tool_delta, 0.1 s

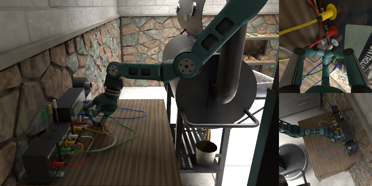R -210 435 811, -65 71 27, -40 -62 68, 0, tips 0 -10 138, 3 2 135, -9 5 138. Base. Camera 1354, -1 37 93, 100 2 0

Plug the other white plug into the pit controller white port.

R503501502500500500514t500520483i481489480m525486475 B500500500
